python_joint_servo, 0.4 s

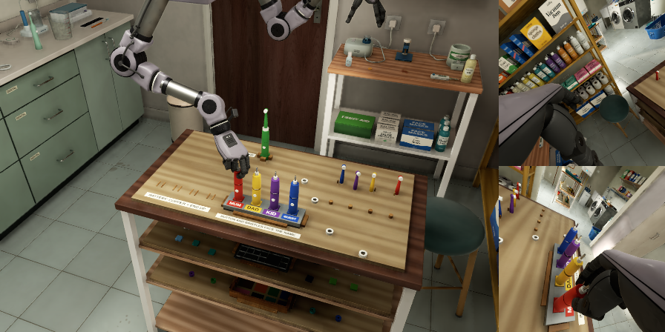R joints -36 14 109 -16 -45 50, 264 -378 148, 0 2 -100, 87 -50 -1, 19, tips 14 29 124, 22 64 125, 5 62 125, -12 42 56, -27 39 52. L joints 24 2 120 2 -107 1, 520 279 461, 0 0 -100, -100 0 0, 96, tips 15 12 123, 26 -105 124, 5 -106 125, -16 -106 122, -40 -102 103. Torso joints 781. Base. Camera 679 -1402 953, -28 77 -58, 94 35 0
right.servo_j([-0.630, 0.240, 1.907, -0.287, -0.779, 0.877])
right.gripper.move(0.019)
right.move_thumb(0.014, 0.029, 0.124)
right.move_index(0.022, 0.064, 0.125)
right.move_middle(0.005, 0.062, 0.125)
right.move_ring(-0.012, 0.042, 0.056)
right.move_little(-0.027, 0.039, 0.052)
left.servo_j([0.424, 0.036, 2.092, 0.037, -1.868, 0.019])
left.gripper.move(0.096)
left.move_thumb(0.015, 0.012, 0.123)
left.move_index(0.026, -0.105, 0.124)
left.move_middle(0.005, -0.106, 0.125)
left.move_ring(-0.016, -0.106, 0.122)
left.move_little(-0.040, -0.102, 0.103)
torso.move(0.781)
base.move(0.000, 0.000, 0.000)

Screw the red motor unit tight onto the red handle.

right.servo_j([-0.421, 0.015, 1.789, -0.649, -1.297, 1.571])
right.gripper.move(0.004)
right.move_thumb(0.017, 0.042, 0.120)
right.move_index(0.021, 0.057, 0.123)
right.move_middle(0.005, 0.058, 0.123)
right.move_ring(-0.012, 0.044, 0.055)
left.servo_j([0.424, 0.036, 2.091, 0.036, -1.869, 0.019])
